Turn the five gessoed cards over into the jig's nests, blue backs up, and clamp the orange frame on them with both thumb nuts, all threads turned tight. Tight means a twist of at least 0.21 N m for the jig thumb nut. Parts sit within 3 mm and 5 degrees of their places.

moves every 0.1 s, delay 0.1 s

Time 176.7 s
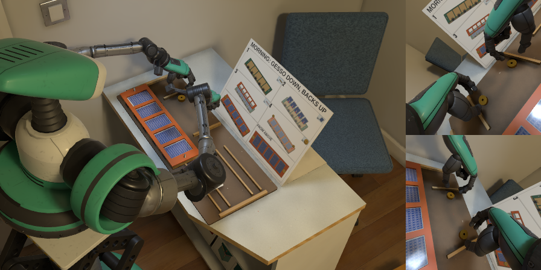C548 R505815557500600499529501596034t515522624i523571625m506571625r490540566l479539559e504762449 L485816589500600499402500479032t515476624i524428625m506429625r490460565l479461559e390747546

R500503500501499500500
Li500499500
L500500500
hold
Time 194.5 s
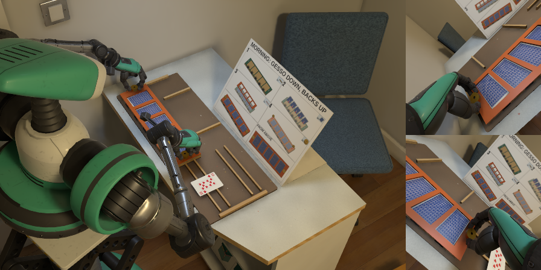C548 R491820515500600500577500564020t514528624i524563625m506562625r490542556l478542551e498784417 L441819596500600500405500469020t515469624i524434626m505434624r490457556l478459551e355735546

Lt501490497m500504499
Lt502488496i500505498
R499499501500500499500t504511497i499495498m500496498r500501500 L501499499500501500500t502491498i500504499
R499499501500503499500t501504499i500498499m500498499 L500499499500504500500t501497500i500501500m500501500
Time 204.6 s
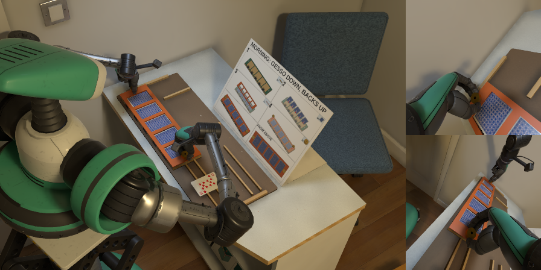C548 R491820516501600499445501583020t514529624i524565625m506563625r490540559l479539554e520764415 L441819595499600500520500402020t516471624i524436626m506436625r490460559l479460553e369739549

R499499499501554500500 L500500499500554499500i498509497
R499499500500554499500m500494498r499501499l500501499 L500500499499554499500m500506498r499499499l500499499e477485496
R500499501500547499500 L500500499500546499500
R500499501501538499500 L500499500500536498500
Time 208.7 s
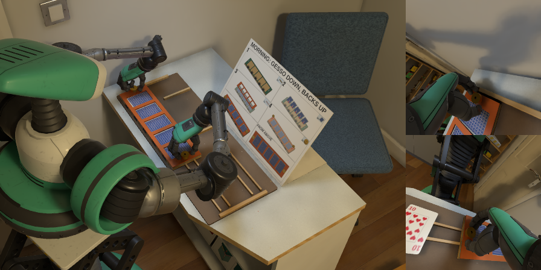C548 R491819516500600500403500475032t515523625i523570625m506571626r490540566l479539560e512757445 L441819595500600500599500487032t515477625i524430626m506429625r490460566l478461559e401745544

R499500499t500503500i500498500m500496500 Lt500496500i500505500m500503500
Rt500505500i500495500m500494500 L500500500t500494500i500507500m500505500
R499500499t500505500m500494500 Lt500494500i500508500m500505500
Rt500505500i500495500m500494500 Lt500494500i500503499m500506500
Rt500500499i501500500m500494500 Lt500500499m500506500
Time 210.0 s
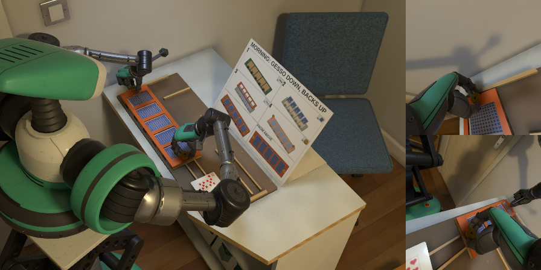C548 R491820515501600499413501549020t514528624i524565625m506564625r490540561l479539556e519761427 L441819595500600500562501421020t515471625i524436626m506436625r490460561l479460556e383741549

R499500499501554501500r500500497l500500498e502509464 L500500499500553500500r500500497l500500498
R499500499501553500500i499494498l500501498e493517471 L500500499500553500500
R499500499500553500500m499493497r500501498l500501498 L500500499499553499500r500499498l500499498
R499500499500554500500 L499500499499553499500
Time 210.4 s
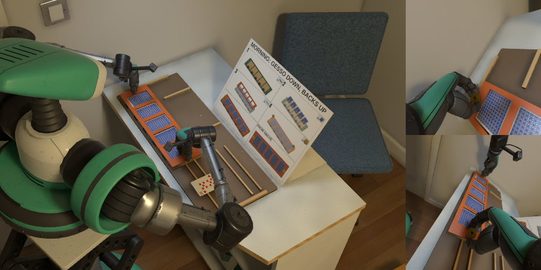C548 R491820515500600499468501595020t514529624i524564625m507564626r491540558l479540553e520765412 L441819595499600500493500400019t515471624i525436626m506436625r490460559l479460553e366736549

R499500500501554499500 L499500499499554499500e475486495
R500499500501547499500t504513497i499495499r499501499l500501499 L500500500500546499500r499499499l500499499
R500499500501537499500 L500499500500535498500
R500499501500529499500 L500499500500528499500
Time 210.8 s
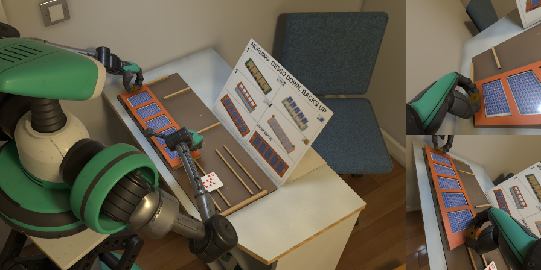C548 R491820515499600500535500594020t515528624i524564625m506563625r490541557l478541551e511775410 L441820595499600500432499427019t514470624i524436626m505436625r490459557l478459552e356731547

R500499501500527499500m500494498r500502499 L500499501500526499500m501507497r500498499
R500499501500527500500 L500499502500526499500
R500499500500527500500 L500499502500526500500
R500499501499523499500 L500499501501523500500
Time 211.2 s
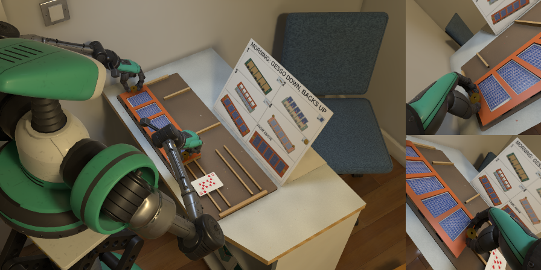C548 R491820515499600500567500575020t515528625i523564625m506563625r490543556l478541551e503780414 L441820595500600500410500456019t515471624i525436626m506436625r490457556l478458551e355730547

R500500501499514499500
L500499501500505499500
hold
hold
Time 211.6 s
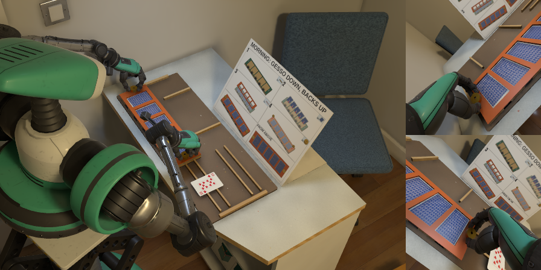C548 R491820515500600500578500562020t515528625i524564625m506563625r490543556l478541551e499783418 L441820596500600500404500472020t515471624i525436626m507436625r490457556l478458551e356732547

hold
hold
R500499500500504500500t501508498i500497499m500497499 L500499500500504500500t500491498i499506498m500503499
R500499500500505500500t500501500i500499500m500499500 L500499500500505500500t500499500i500501500m500501500
R500500500500496500500t500499500i500501500m500501500 L500499500500495500500t500501500i500499500m500499500e500493501
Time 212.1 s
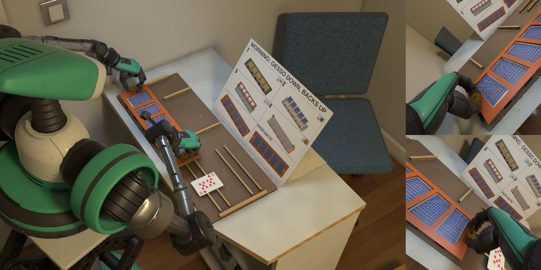C548 R491820515500600500580500560021t515528625i524565625m506563626r490543556l478541551e498783419 L441820596500600500403500475020t515472625i525436626m507436625r490457556l478458551e356733547

R500500500500483499500t501499500i500502500m500501500 L500499499500483500500t500501500i500499500m500498500
R500500500500475500500t501498500i500502500m500502500 L499499498500476500500t500501500i500498500m500498500
R501499500500474500500t500498500i500503500m500503500 L500500497500475500500t500502500i500498500m500497500e497491500
R501499500500474500500t500496500i500504500m500506500r500498502l500499502 L500500498500475500500t500505499i499493499m500495499r500501502l500501501e496501499
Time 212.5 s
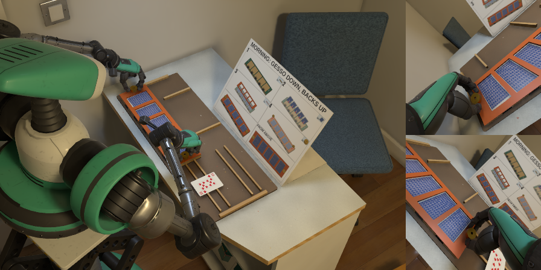C548 R491820515500600499567500574025t515526625i524567625m506565626r490543556l478541551e501782416 L441819596500600500409500457024t515474625i525434626m507434625r490457556l478458551e356729548

R501500500500475500500t500497500r500499504l500499503e520487488 L500501499500474500500t500503499i499495499m500495499r500503504l501503503
R500500500500472500500t500499500r500497505l501497504 L499500499500471500500i499498499m500497500r500502506l501502505
R500499501500465501500r500499506l501499505 L500499499500464500500m500500501r500501504
R500500500500457501500 L500500499500457500500l500500502
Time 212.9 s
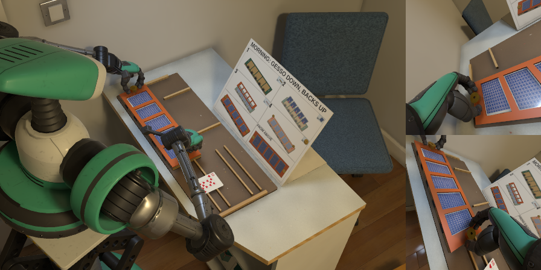C548 R491820515501600499531500595033t515523625i524570625m506571626r490540561l479539555e509777412 L440819595500600500435500424033t515477624i524429625m507428625r490460561l479461555e355730547

R501500500500451501500m500499500r500501503l500500503 L501500499500451500500r500500502l500500502
R501500500500448501500r500500502 L501500500500448501500r500500502
R501499501500447501500r500500502l500500502 L501500500500446501500r500500502l500500502e541510507
R501499501500446501500 L501500500500445501500r500500502l500500502
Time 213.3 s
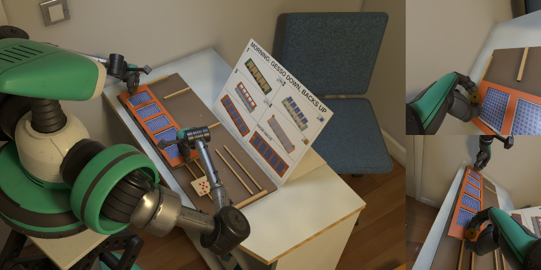C548 R491820515501600499465501594032t515523625i524571625m506570626r490540565l479539559e518767411 L441819595501600500497500400032t515477624i524429625m507429625r490460564l479461558e361735548

R500500501500445501500 L501500500500445501500r500500502
R499499501500444501500 L501500499499444501500
R498499500500443501500 L501500500499443501500
R498499500499443501500 L501500500499443501500e554512491
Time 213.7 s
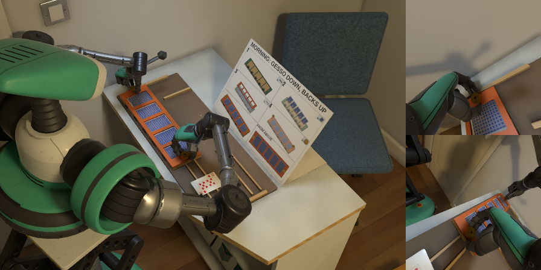C548 R491820516501600500410501544032t515523625i524571625m506570626r490541566l479539560e519762424 L441819595501600501567500426032t515477624i524429625m507430625r490460566l478461560e379740549

R499499500499449500500 L501501499499449501500
R499499499499458500500 L501500499499458500500
R499499499499472500500 L500500499499473500500
L499499499500488500500
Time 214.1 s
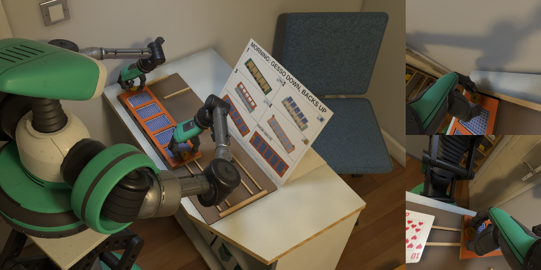C548 R491820516500600501401500486032t515523625i524571625m506570626r490541566l479539560e513758441 L441819595500600500597500477032t515477624i524429625m507430625r490460566l478461560e398744545

hold
hold
hold
R500500499t500505500i500496500m500495500 Lt500498501i500502501m500504500
Rt500506500i500495500m500494500 L500501501t500497501i500504501m500505500
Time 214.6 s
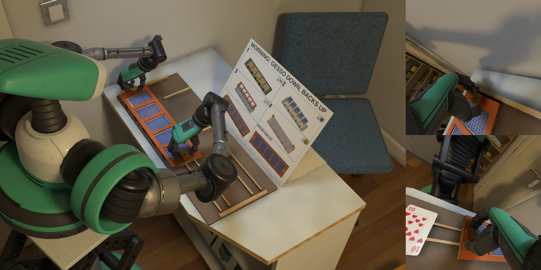C548 R491820516500600500403500475032t515523625i524571625m506570626r490541566l479539560e512757445 L441819594500600500599500487032t515477624i524429625m507430625r490460566l478461560e401745544

Rt500506500i500494500m500493500 Lt500496500i500505500m500505500
Ri500494500m500494500 L500500500t500495500i500507500m500506500
Rt500502499i500499500m500498499 Lt500495500i500507500m500506500
R500500500499502500500t500507498i499497499m500496498r500500499l500500499 L500499500500502500500t500499499i500502499m500502499
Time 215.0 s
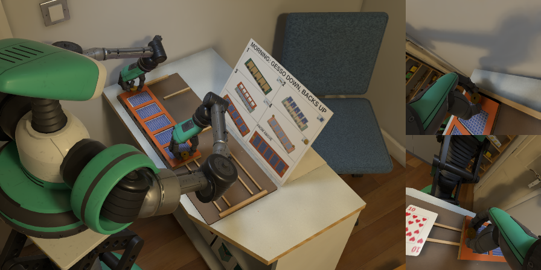C548 R491820516500600500403500475022t515527625i524565626m506564627r490541566l479539560e512757444 L441820595500600500599500487023t515473625i524434626m507435626r490460566l478461560e401745544

R500500499500511500500t501513496i499496498m500495497r500500497l501500497 L501500500500512500500t500494498i499503498m499503498r500500499l501500499
R500500499500524500500t501515496i499494498m500493497 L501500500500524500500t501488497i499505498m499505497r500500497l501500497
R500500499500539500500r500500497l501501497e517509463 L500499499500538500500t501487496i499506498m500506497e464491511
R500500499500549500500i499494498r500500497l501500497 L500499499500549500500t500488497r500500497l501500497
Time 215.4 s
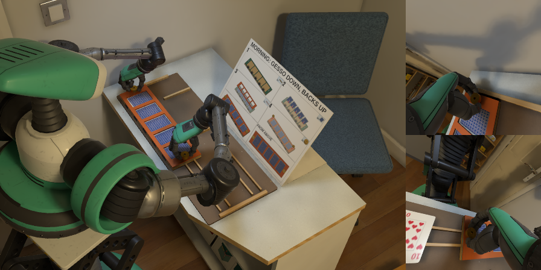C548 R491820515500600500401500490020t515529624i524565625m506563626r490541564l479539557e513759440 L441820595500600500596500472021t516472624i524436625m506436625r490460565l479461558e397744545

R500500498501554500500r500500497l500500498 L499499499499554500500i499507498m500507498r500500497
R500500498501555500500r500500497l500500498 L499499499499555500500l501500498e450485506
R500499498501555500500 L499499499500554499500r500500497l500500498
R499500499501554500500t503514496m500493497r500501497l500501498 L499499499500553499500
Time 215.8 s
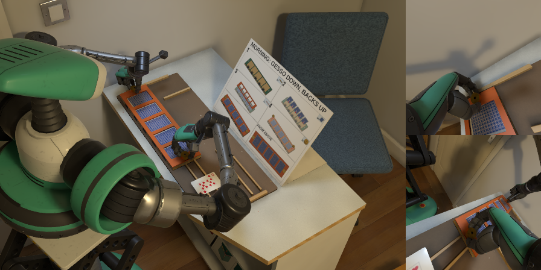C548 R491820515501600499418501557020t514529624i524564625m506564626r490540560l479539554e520762422 L441820595499600500554500416020t517471624i524436625m506437625r490460561l479461555e379739549

R499500499501554500500e492518471 L500499499500554499500t499488497r500499497l500500498e457486497
R499499499501555500500 L500499500500555499500
R499499499501556500500i499494499r499501498l500501499 L500499500500555499500
R499499500501555500500 L499499499500554499500t499489497r499499499l500499499e475486495
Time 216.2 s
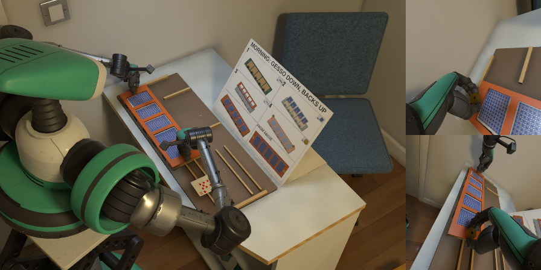C548 R491820515500600499478501598020t514529624i524564625m506564625r490541557l479540552e518768410 L441820595499600500483500402020t516471624i524436625m506436626r490459558l479461553e362734549

R500499500501546499500 L499499500500545499500
R500499500500535499500 L500499501500534499500
R500499500500528499500t504514496r500501500l500501499 L500499501500527499500m500507497r500499499l500499499
R500499500500526499500 L500499501500525499500
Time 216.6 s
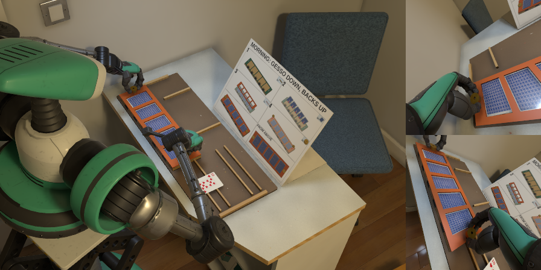C548 R491820514500600500540500592020t514529624i524564625m506564625r490542556l478541552e508777411 L441820595499600500428499431020t516471624i524436625m506436626r490459557l479460552e355730547

R500499500500526499500 L500499502500525499500
R500499501500526499500 L500499502500525500500
R500499501499523500500 L500498502500523500500
R500499500499514500500 L500498501500514500500
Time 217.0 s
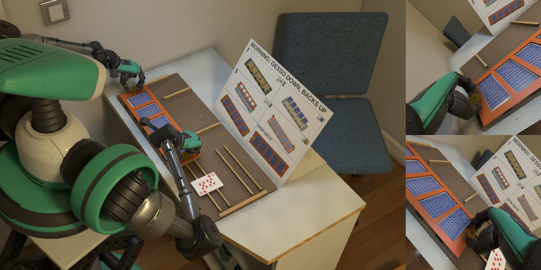C548 R491820514500600500570500572020t516529624i524565626m506563625r490543556l478542551e501782415 L441820595500600500409500460020t516472624i524436625m506437625r490458556l478459551e356730548

hold
R500499499500501499500t502513497
Rt502509498i499495499m500495499
hold
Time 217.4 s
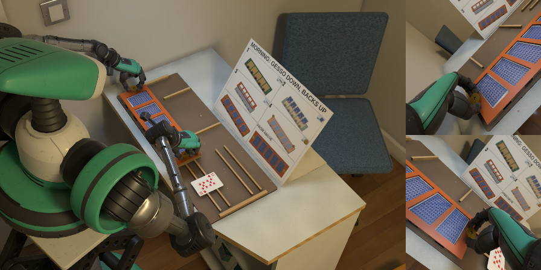C548 R491820515500600500578500562020t516529624i524565626m506563625r490543556l478542551e498784418 L441820596500600500404499471020t516472624i524436625m506437625r490458556l478459551e357732547

Ri499495498
Rt501510498
Lt498488497m500506498r500499499l500499500
hold
L499498500
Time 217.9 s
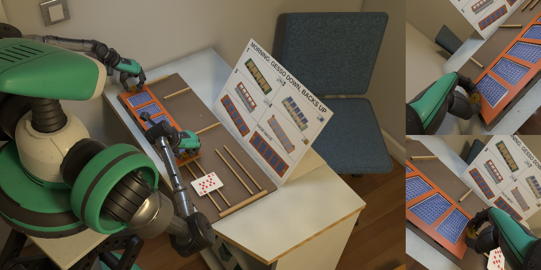C548 R491820515500600500578500562020t517529625i524565625m506563626r490543556l478542551e498784418 L441820596500600500404499471020t516472624i524436625m506437625r490458556l478459551e357732547

hold
hold
R500499499500504500500t500506498i499496499m500497498 L500498500501504500500t499492498i499504499m500504498
R500499499500505500500t500502500i500499500m500499500 L500498500501506500500t500498500i500501500m500501500
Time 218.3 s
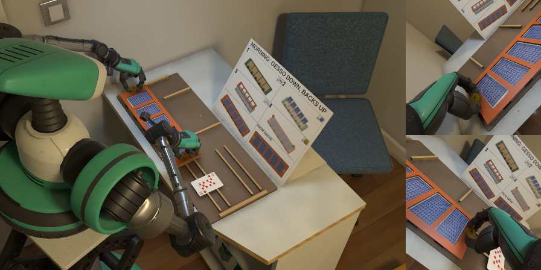C548 R491820515500600500578500562020t517529625i524565625m506563626r490543556l478542551e498784418 L441820596500600500404499471020t516472624i524436625m506437626r490457556l478458551e357732547

R500499500500496500500t500499500i500501500m500501500 L500498500500496500500t500501500i500499500m500499500
R501499500500483500500t500499500i500502500m500501500 L499498499499483500500t500501500i500499500m500499500e498487501
R501500500500475500500t500498500i500502500m500502500 L499499498499475500500t500502500i500498500m500498500
R501500500500474500500t500498500i500503500m500503500 L499500497500475500500t500502500i500498500m500498500e497489500
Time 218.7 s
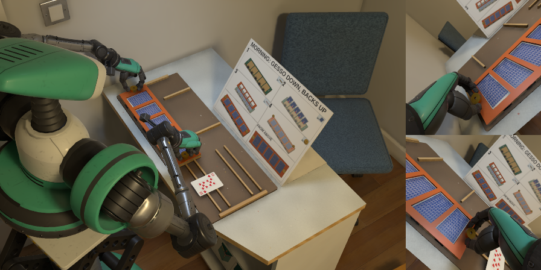C548 R491820515501600500571500570024t516526625i524567625m506565626r490543556l478542551e499783417 L441819596499600500408499461024t516474624i525434626m506434626r490457556l478458551e356730548

R500500500500474500500t500496500i500504500m500506500r500499502l500499501 L499500497500475500500t500503499i500496499m500495499r500501502l500501501
R500499500500474500500t499497500i500502500r500498504l501497503 L499500499500475499500t499502500i499497500m500495499r500503503l501502505e493507497
R500499500500472501500i499501500m500503499r500499503l501498506 L499500499500472500500r500502506l500501503
R500499501500465501500r500499506l501498505e524480491 L499500499499464500500m500499500r500501504l501502503
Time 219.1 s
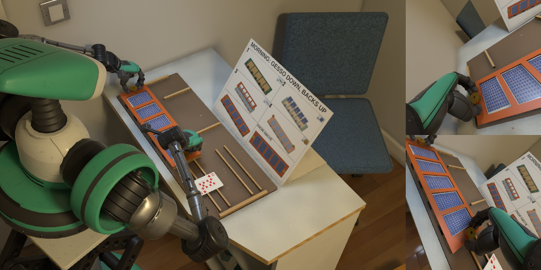C548 R491820515501600499541500591032t516523625i524570625m506571626r490541559l478540553e506779412 L440819595500600500427500432032t515476624i524430625m506429625r490459558l478460554e355728547

R501499501500457501500l500500502 L501499499500457500500m500501500l501502503
R501500501500451501500t499500499r500499505l500500502 L501499500500451500500r500500502
R501500500500448501500m500499500r500500502 L501500499500448500500r500500502
R500499501501447501500r500500502 L501500500500446501500r500500502l500500502e539510507
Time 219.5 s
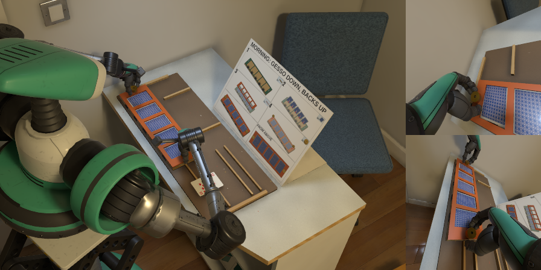C548 R491820515501600499482501598033t515523624i523570625m506571625r490540565l478539557e516770410 L440819595501600500478500402032t515477624i524429626m506429625r490460563l479462557e358733548

R500499501501446501500l501500502 L501501499500445501500r500500502
R500499501500445501500 L501500500500445501500r500500502
R500499501500444501500 L501500499499444501500r500500502l500499501e550513499
R499499500499443501500 L501500500499443501500
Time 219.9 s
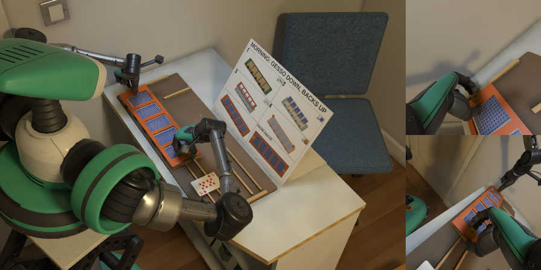C548 R491820516501600500420501561032t515523624i523570625m506570625r490540566l479539559e520763419 L440819595502600501551500414032t515477624i524430626m506429625r490460565l479462559e374737550

R498499500499442501500 L502499500499443501500
R498498500499448501500 L501500499499449501500
R499499500499458500500 L501500499499459500500
R499499499499473500500 L500499499499474500500
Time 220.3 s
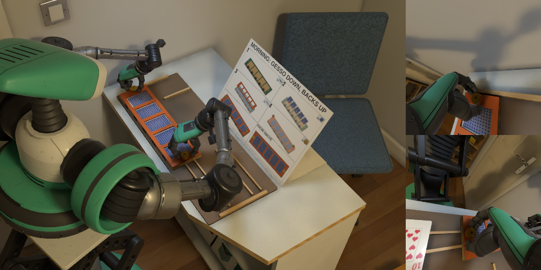C548 R491820516499600500400500492032t515523624i523570625m506570625r490540566l479539560e515760438 L441819595500600501596500470032t515477624i524430626m506429625r490460566l478461559e393743547

L500499499500488500500
hold
L500500500500500500500
hold
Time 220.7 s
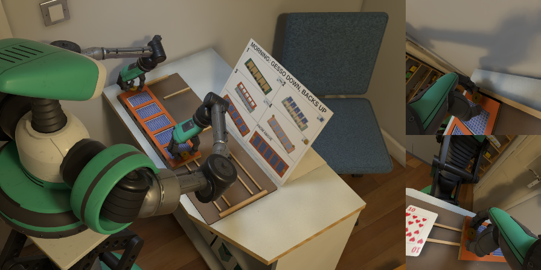C548 R491820515499600500403499475032t515523624i523570625m506570625r490540566l479539560e511758445 L441819594500600501599500487032t515477624i524430626m506429625r490460566l478461560e400744544

hold
hold
R500500500500499500500
hold
L500500500
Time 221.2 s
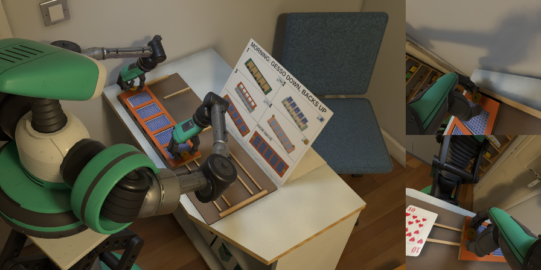C548 R491820515500600500403499475032t515523624i523570625m506570625r490540566l479539560e511758445 L441819594500600500599500487032t515477624i524430626m506429625r490460566l478461560e400744544

hold
hold
R500499499 L499500500
hold
Rt500502500i500497500m500497500 Lt500496500i500505500m500503500
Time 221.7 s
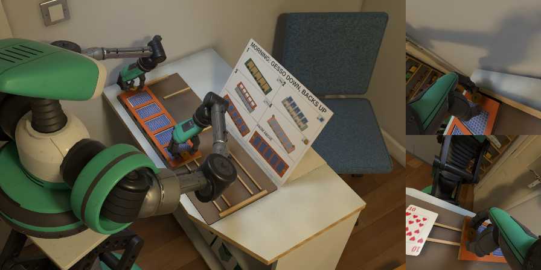C548 R491820515500600500403499474032t515523624i523570625m506570625r490540566l479539560e511758445 L441819595500600500599500487032t515477624i524430626m506429625r490460566l478461560e400745544

R500500500500501499500t500504500i500495500m500495500 L500500500t500495500i500506500m500505500
Ri500495500m500495500 L500500501500499501500t500495500i500506500m500505500
R499500500t500504500i500495500m500495500 Lt500499500i500507500m500505500
Ri500495500m500501500 L501500500i500501499m500505500
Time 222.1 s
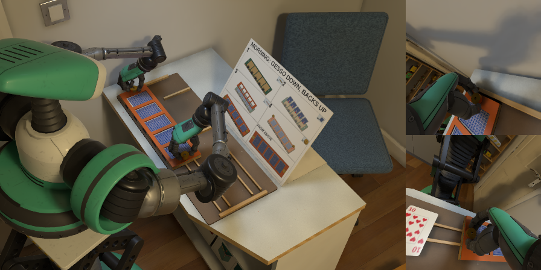C548 R491820515500600500403500475024t515526624i524566625m506566625r490540566l479539560e511758445 L441819595500600500599500487024t515473625i524435626m506434625r490460566l478461560e401745544

Rt501500500i500499500m500499500 Lt501500500m500505500
R500500500501502500500t501505499i500498499m500497499r500500499l500500499 L501501500500503500500t501496499i499505499m500501500
R501500500501513500500t501510497i499496498m500494498r500500497l500500497 L500500500500513500500t501492498i499509499m500502498r500500499l501500499e487495506
R501500500500526500500t500507499i499497499m500497499 L500500500500526500500t501487497i499510498m500505497r500500497l501500497
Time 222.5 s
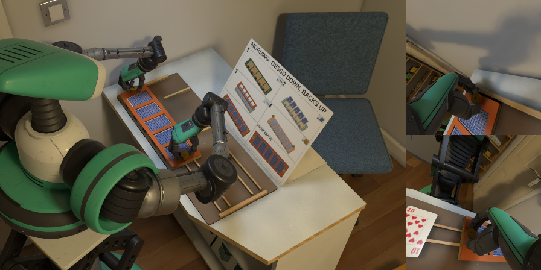C548 R490820515501600500403501477023t515527624i524564625m506564625r490540566l479539559e512758444 L441820595499600500599501485022t515473625i524436626m506436626r490460566l478461559e401745544

R500500499500540500500t500507499i499497499m500497499r500500497l501500497 L500500500500540500500t501486496i499511497m500506497
R500500499501549500500t501507498i499496499m500496498r500500497e517510453 L500500500500550500500r500500497l501500497
R500500499501554501500t502509498i499495499m499495498r500500497l501501498 L500500499499554499500r500500497
R500500499501555501500t502510498r500500497l500500498 L500500499499555500500t501487497i498509497r500500497l500500498e453484506
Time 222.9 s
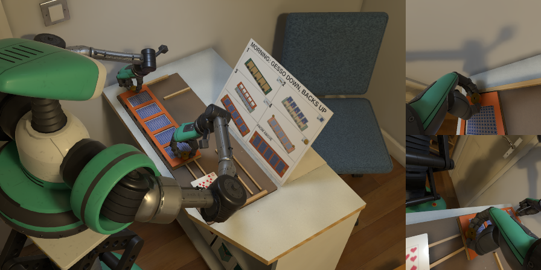C548 R491820515501600500406501533021t514528624i523564625m507564625r490540562l479539555e517762431 L441820595499600501574501433020t515472624i525437626m507437625r490460562l479461556e388741548

R500500499501555501500i499494498r500500497l500500498 L500500499500554500500
R500500498501554500500t502512497i499493498m500493498l500500498 L500500498500553499500r500500497l500500498
R500500498501553500500r500501498l500501498 L500500498499552499500
R499500499501553500500t503511497r500501498 L500499499499553499500i498510497r500499497l500499498e462488495
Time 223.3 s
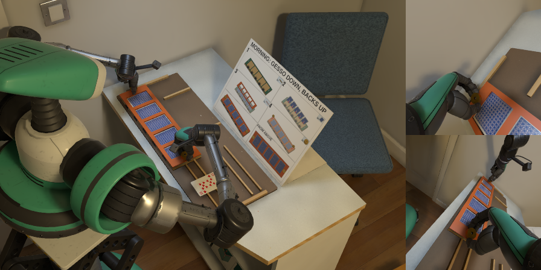C548 R491820515501600500454501589020t514528624i523564625m506564625r490540559l479540553e520764414 L441820595499600500510500400020t515472624i525437626m507437625r490460559l479461554e369736549

R499500500501554500500 L500500499500554499500
R500499500501554500500 L500500499500553499500e477486496
R500499500501545500500t503512497r499501499l500501499 L500500499500544499500r499499499l500499499
R500499500500535499500 L500499500500533499500
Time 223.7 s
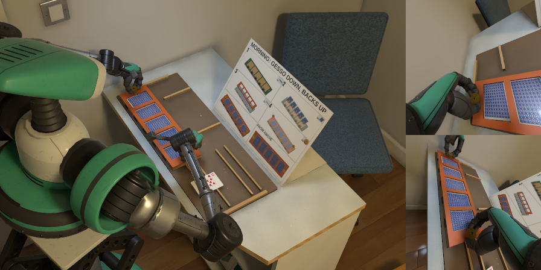C548 R491820515499600500525500597020t514528624i523564625m506564625r490541557l478541552e514772409 L441820595499600500440499420020t514471624i525437626m507436625r490459557l479460552e357731548

R500499500499528499500 L500499500499527499500
R500499500499526499500m500494498r500502499 L499500501499525499500r500498499l500499499
R500499500500525499500 L500499501500524499500
R500500499500525499500 L500499502501524500500
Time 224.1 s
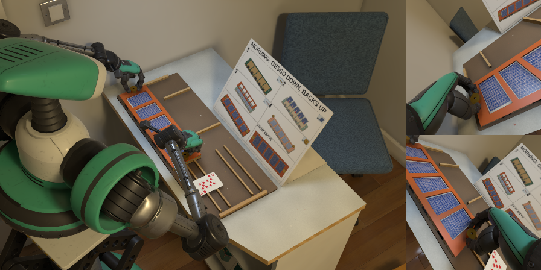C548 R491820515500600500560500580020t514528624i523563625m506563625r490543556l478542551e506779413 L441820595500600500415499448020t514472624i525437626m507437625r490458556l478458551e356728548

R500499499500523499500 L500499502501523500500e500514498
R500499500499515499500 L499499501500515500500
hold
hold
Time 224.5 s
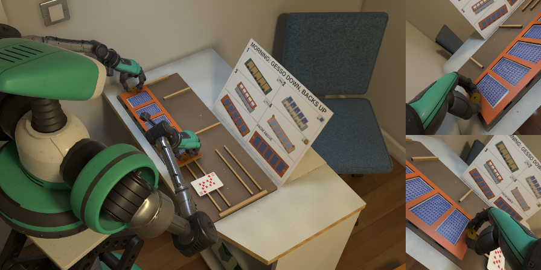C548 R491820515500600500578500562020t514528624i523564625m506563625r490543556l478542551e499783418 L441820595500600500404500471020t516472624i525437626m507437624r490457556l478458550e356732547

R500500499500500500500
Rt503512497 Lm499504499
R500499499500502500500t501506499i500497499m500497499 L500499501501503500500t500494499i499505499m500502500
R500499499500506500500t499500500i500501500m500501500 L500499501501506500500t500501500i500499500m501500500
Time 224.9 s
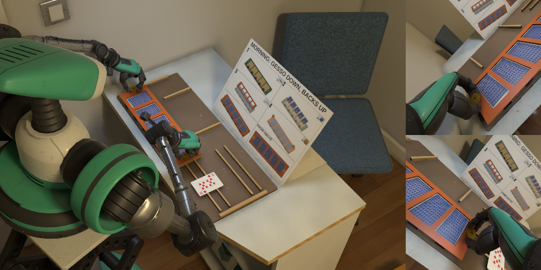C548 R491820515500600500578500562020t515528624i523564625m506563625r490543556l478542551e499783418 L441820595500600500404499471020t516472624i525437626m506437625r490457556l478458550e356732547

R500500500500500500500t499499500 L499499500500500500500m500499500
R500500500500487500500t500498500i499501500m500502500 L499500500499487500500t499501500i500499500m500498500
R500499500500476500500t500498500i500502500m500502500e520490486 L499500499500476500500t499502500i500498500m500498500
R501499500500473500500t500497500i500503500m500503500 L500500498500473500500t500503500i500497500m500497500
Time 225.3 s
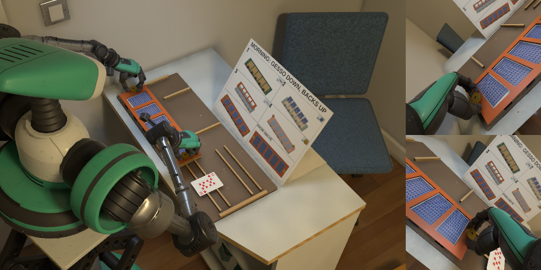C548 R491820515500600500576500565024t514526624i523565625m506565626r490543556l478542551e500782418 L440820596499600500405499468024t516474625i525434626m506436625r490457556l478458550e356732547

R501500500500473500500t500497500i500503500m500503500 L500499497500474500500t500503500i499493499m500495500r500501502l500501501
R500500501500473500500t500499500i500503500m500504500r500499502l500499501 L500499498499474500500i499496499r500502506l501502505
R500500501500471500500r500498506l501498506 L500500499500471500500r500501504l500502504
R500499501500464501500t501500500r500499504l500499504 L501500500500464500500i499501500r500503504l501501505
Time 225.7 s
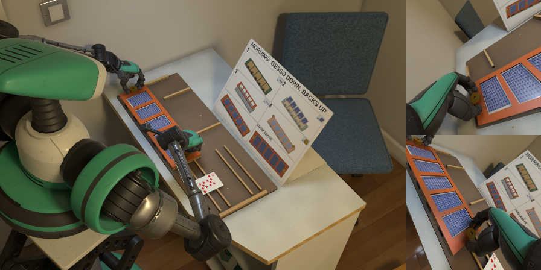C548 R491820515501600500548500588031t514523624i523569625m506569626r490543556l478541551e508778412 L440820595499600500423499437032t515477625i524429626m507431625r490458558l478459552e355729547

R501500501500456501500r500497504l500499502 L501499500500456500500r500502504l501501504
R501499501500451501500r500498504l501499503 L501499500500451500500l501501504
R501500501501449501500 L501500500501448500500r500500502l500500502
R500499501501448501500e519473516 L501500500500448500500r500500502l500500501e537511506
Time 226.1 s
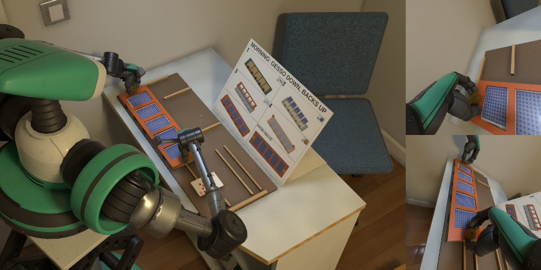C548 R491820515501600499484501599032t515523624i524570625m506571626r490539563l479539557e516769410 L440819595501600500477500403032t515477625i523430626m507430625r490461564l479461559e358733548

R500499501500448501500r500501502l500500502 L501500500500448501500r500499501
R500498501500447501500 L501500500500447501500r500499501
R499500500500445501500 L501501499499445501500e549513499
R499499500500444501500 L501500500499443501500r500500501
